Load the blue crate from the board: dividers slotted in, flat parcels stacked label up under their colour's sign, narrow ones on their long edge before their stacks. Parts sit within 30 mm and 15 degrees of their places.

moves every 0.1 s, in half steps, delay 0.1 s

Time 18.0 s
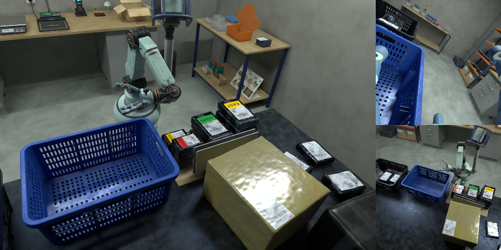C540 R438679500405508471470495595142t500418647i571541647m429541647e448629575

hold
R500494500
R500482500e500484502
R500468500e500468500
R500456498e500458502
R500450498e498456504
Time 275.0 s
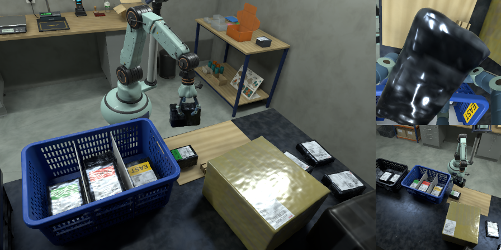C540 R511690505505599485524484404074t500436645i525525645m475524645e447600574

R400490470502486504500
R400494470504488504500
R400500470506490504500
R402504470508492506500
R402506470510494506500
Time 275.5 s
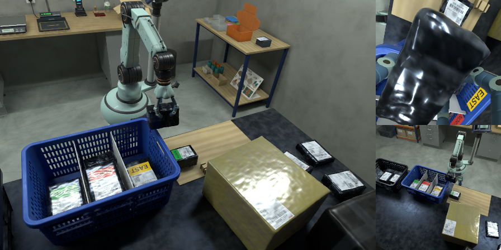C540 R483689496505599489536488408074t500436645i525525645m474524645e441599576

R404508470510494506500
R408510470510492506500
R412508472508494504500
R420508476508494504500
R436506480506496504500
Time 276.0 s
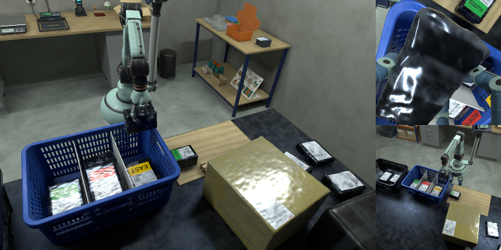C540 R460691488502600496542496409074t500436645i525525645m474524645e441600572

R452504484506496504500
R472502490
hold
R498498500
R500498500
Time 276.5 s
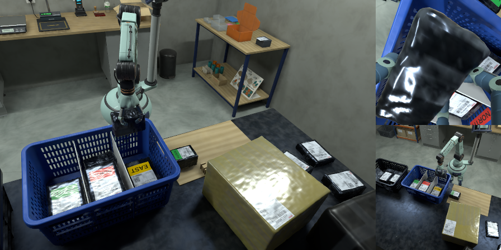C540 R449692485501600500545500411074t500436645i525525645m474524645e440601567

hold
R500520500
R502560500
R502590500
R502598502
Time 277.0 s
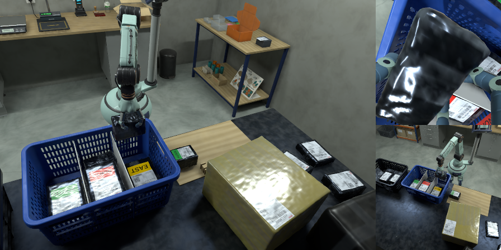C540 R449701485500600500545500411074t500436645i525525645m474524645e440601565

R502596502
R502594502
R502594502
R502596502
R500594502
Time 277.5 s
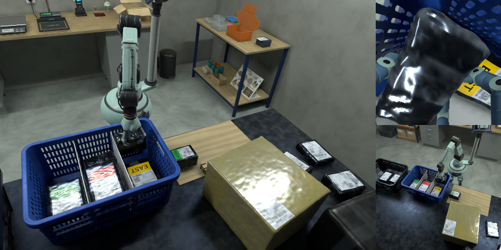C540 R449729485500600500545500410074t500436645i525525645m474524645e442607552

R500594500
R502582500
R502562502
R500542502
R500532502
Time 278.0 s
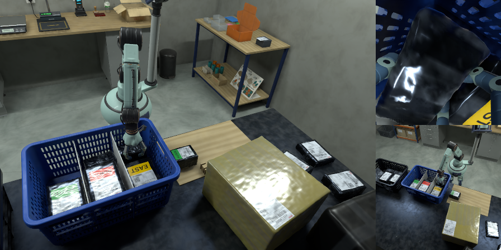C540 R450751485500600500544500410074t500436645i525525645m474524645e445616537

R500522500
R500510500
hold
hold
R500498500t500538496i487473490m506472493
Rt500513501i497490499m503491499
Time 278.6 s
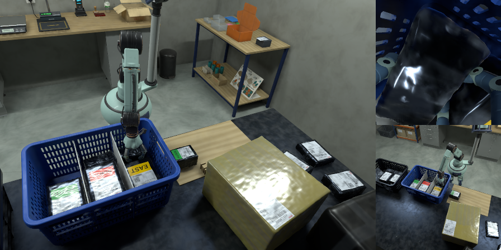C540 R450755485500600500544500410074t500436645i525525645m474524645e446619533

Rt500499500i501501500m499501500
Rt500498500i503502500m498502500
Rt500496500i505502500m496502500
Rt500488500i528512501m473511501
Rt500486500i538512500m465512500
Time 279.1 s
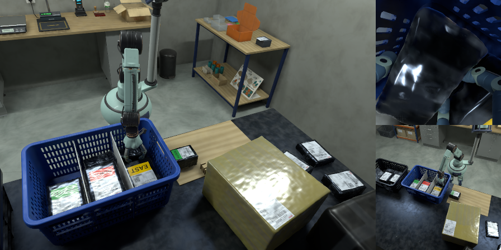C540 R450755485500600500544500410083t500430645i528527645m471527645e446619533

Rt500493501i528507500m473507500
Rt500503501i512500499m488501499
Rt500505501
R500496500t500506501i500498501
R500474500t500507500
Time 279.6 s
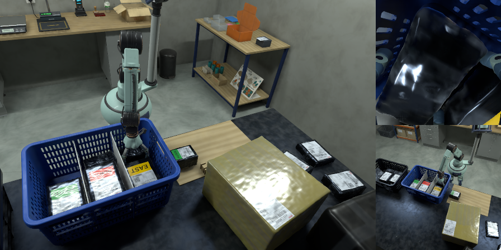C540 R450755485500600500544500410125t500425646i559535646m441535646e446619533

R500446500t500506500
R498422502
R498408500
R500400500
R500394500
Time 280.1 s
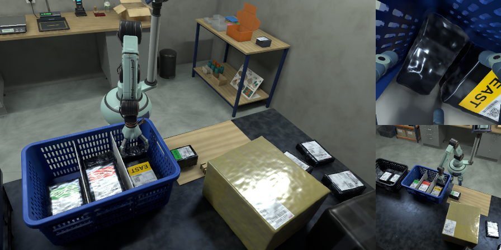C540 R449736485500600500544500410120t500432647i559534647m441535646e444611544

R500390500
R502392500
R506394502498500500500
R514400506492500496500
R536420518482500490500
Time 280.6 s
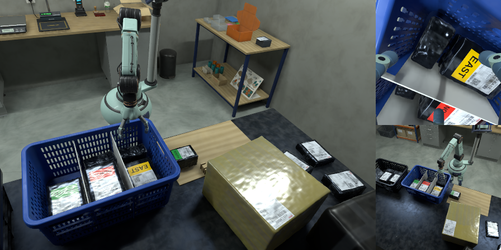C540 R451706486501600498545498411120t500432647i559534647m441535646e441603562

R552448528476500488500
R538474522482500492500
hold
hold
hold
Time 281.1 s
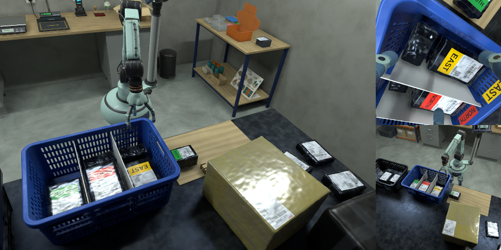C540 R459696490507599485544483412120t500432647i559534647m441535646e439598578

hold
hold
R548498498498500498500t500488500i511506500m489506501
R596496498t500479496i521512494m479511495
R616496498498498500500t500481495m481510494
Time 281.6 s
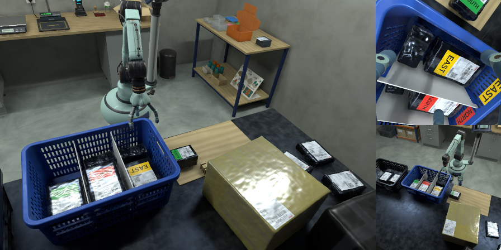C540 R465696490508598484544482412134t500425647i565538647m435538647e440598577

R616498498498498498500t500488495i511506494
R616498498t500494497
R614500498498500498500
R612514500
R608532500
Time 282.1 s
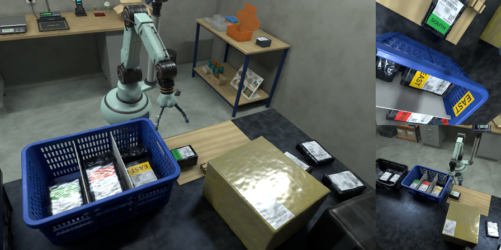C540 R497696490508598483544481412142t500408641i580546641m420546641e446601570

R586560500504500500500
R562586500510500502500
R538604502512502502500
R518612502510502504500
R508614504510502504500
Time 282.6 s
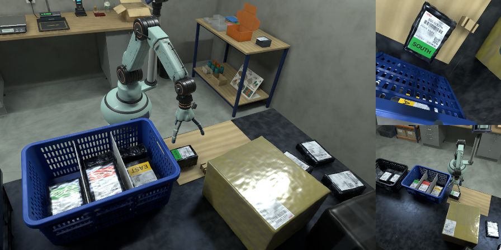C540 R515721491504599490543490411142t500408641i580546640m420546641e464612554

R508614502512502504500
R508614502512502504500
R506606502510502504500
R504564502506502502500
R500520502
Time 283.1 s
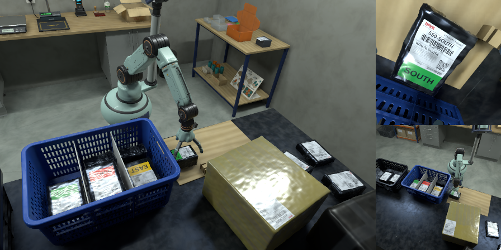C540 R517747492500600500542500409142t500408641i580546640m420546641e473624542

R498500500500500500500
hold
hold
hold
hold
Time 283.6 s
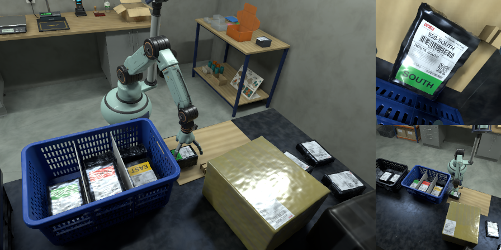C540 R517748492500600500542500409142t500408641i580546640m420546641e474626541

R506518500
R510536498500502500500
R508542498
R502540500
R500536500
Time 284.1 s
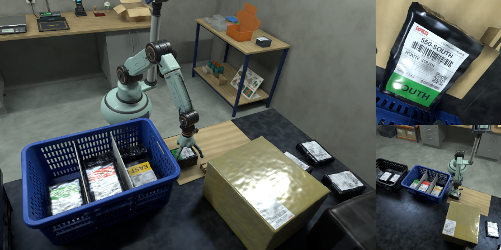C540 R518756492500600500541500409142t500408641i580546640m420546641e478631538

R500534500
R500522500
hold
hold
hold
hold
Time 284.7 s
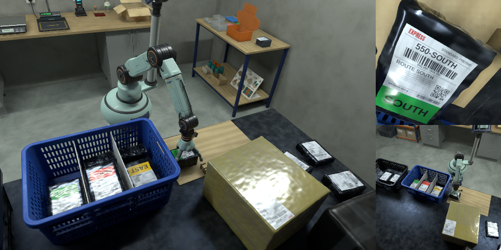C540 R518761492500600500541500409142t500408641i580546640m420546641e479634536

Rt500508505i495497504m505497504
Rt500514506i490494506m510494506
Rt500513505i490494506m511494506
Rt500509502i490494503m511494503
Rt500492496i491495501m509495501
Rt500491497i496498501
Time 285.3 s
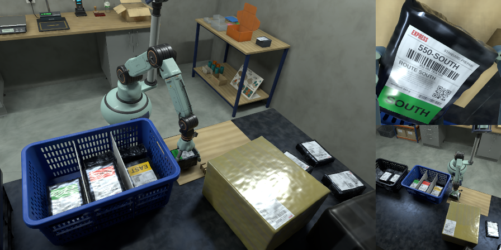C540 R518761492500600500541500409142t500421646i570540646m431540646e479634536

Rt500508503i484490505m515490505
Rt500527507i463479504m536479504
Rt500540506i447470497m551470497
Rt500538505i457471496m543471495
Rt500548504i470467489m531467488
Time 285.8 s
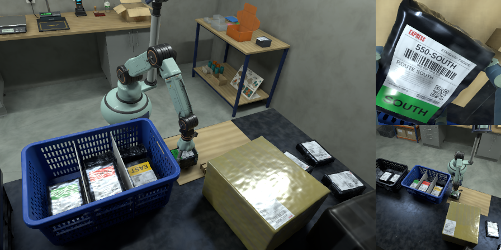C540 R518761492500600500541500409106t500419646i538535651m462534651e479633536

Rt500545505i484465491m518464490
Rt500543506i491465493m510465492
Rt500545506i492464494m508463493
Rt500548507i493463494m507462493
R500500500i494462494m506461493
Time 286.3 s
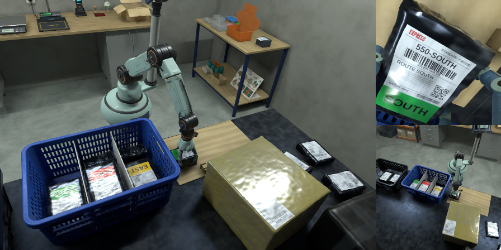C540 R518761492500600500541500409105t500415644i534534649m467534649e479633536

R500492500i495461493m505460493
R502478500t500549506i497460493m503459493
R506458504498500500500i499460493m501459493
R514446510496502500500i500459494m500458493
R530450522486506498500
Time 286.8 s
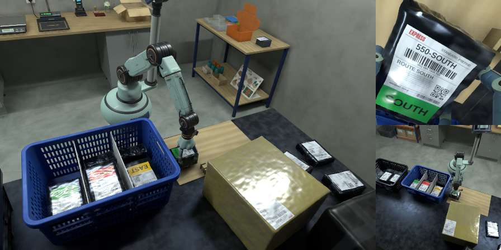C540 R519757492500600500541500409105t500416644i535535649m467535649e478631538

R544464532474510496500
R550478540468512496500
R554488542468512496500
R554492540470514496500
R552490538470514496500
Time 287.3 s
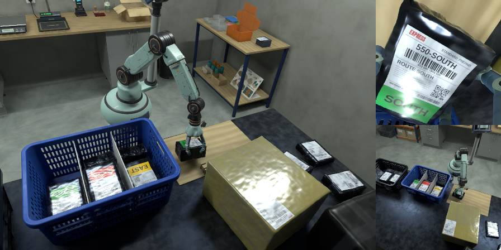C540 R530748500502597477532477408105t500416644i535535649m467535649e480623551

R552490540468514494500
R550492540468514494500
R552492538468514496500
R554490538468512496500
R554490538466512494500t500550506m501458493
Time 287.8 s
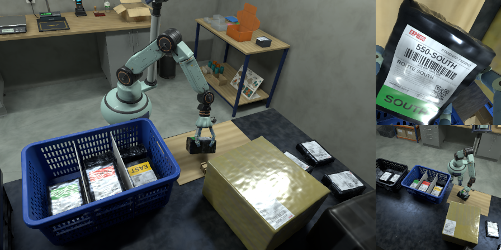C540 R544746510501586449519450416105t500416644i535535649m467535649e490625562

R554492538466514494500
R552492538468514494500
R552492538468514496500
R548496536468512496500
R544504532468512496500
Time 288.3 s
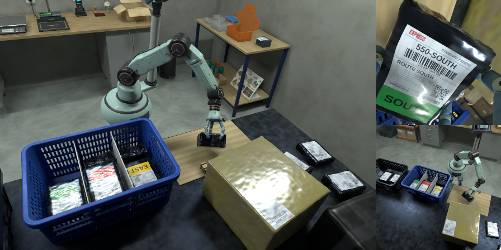C540 R558743520496566425506425434105t500416644i535535649m467535649e503635573

R532514524466512496500
R522524516468512496500
R512532508472510496500
R504536502478508496500
R500534500
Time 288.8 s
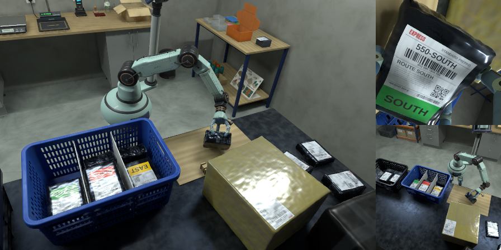C540 R565747526489542410497409458105t500416644i535535649m467535649e516654581

R500528500
R498516500
hold
hold
hold
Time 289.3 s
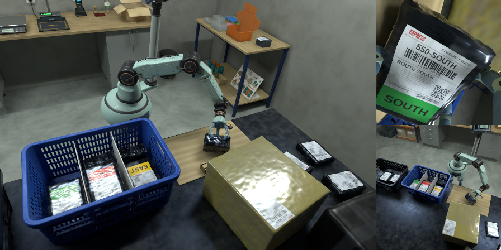C540 R565753526488538408495408462105t500415644i535535649m467535649e518661581

Rt500525508i496481499m505480499
Rt500499500i500500501m500500501
Rt500499500i502502500m498502500
Rt500498500i504503500m496503500
Rt500497500i517505498m484505498
Rt500494497i534509496m463510495
Rt500483487i537510494m461511493
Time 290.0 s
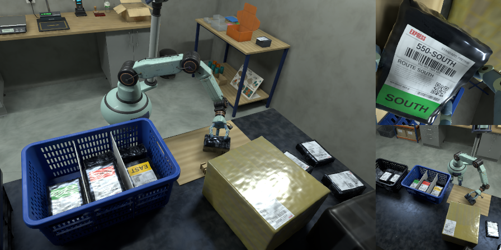C540 R565753526488538408495408462115t500410643i540537649m462537649e518661581

Rt500482484i526506494m472506494
Rt500482483i512501496m488501496
Rt500484486m496498499
Ri501499500
R500504504500500500500t500488491
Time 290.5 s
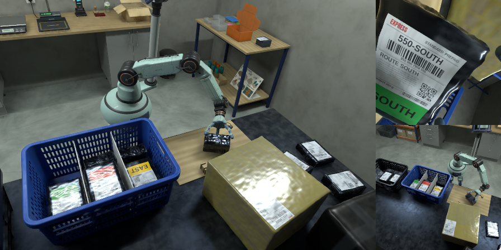C540 R565752525488538408495407462142t500402633i576545643m424545643e518660581

R502502506t500488492
R502500506t500489493
R502500510t500490495
R502502516t500492496
R502504522t500494497
